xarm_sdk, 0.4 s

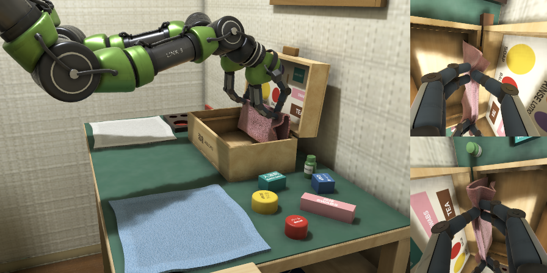R 764 -81 136, 34 0 -94, -94 -1 -34, 0, tips 0 -6 141, 12 9 145, -12 10 145. L 769 84 138, 34 0 -94, 94 0 34, 0, tips 0 -4 141, 12 -21 145, -12 -20 145. Base. Camera 299 -868 397, 32 89 -34, 94 -34 0
right.set_servo_cartesian([763.6, -80.9, 136.3, -160.1, -0.2, -89.5])
right.set_gripper_position(0)
right.move_thumb(0.0, -5.7, 141.2)
right.move_index(11.5, 8.6, 144.8)
right.move_middle(-11.5, 9.6, 144.9)
left.set_servo_cartesian([768.8, 84.1, 138.2, 159.9, 0.2, 90.1])
left.set_gripper_position(0)
left.move_thumb(0.0, -3.8, 140.8)
left.move_index(11.5, -21.2, 144.9)
left.move_middle(-11.5, -20.5, 144.6)
base.move(0.0, 0.0, 0.0)

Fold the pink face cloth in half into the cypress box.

right.set_servo_cartesian([758.1, -80.6, 132.1, -161.1, 0.2, -89.5])
right.move_thumb(0.0, 15.9, 127.8)
right.move_index(11.5, -10.8, 135.2)
right.move_middle(-11.5, -10.7, 134.7)
left.set_servo_cartesian([763.2, 84.3, 133.9, 161.0, -0.2, 90.1])
left.move_thumb(0.0, -25.0, 125.5)
left.move_index(11.5, 0.4, 135.9)
left.move_middle(-11.5, 0.1, 136.7)
base.move(-0.1, 0.0, 0.0)
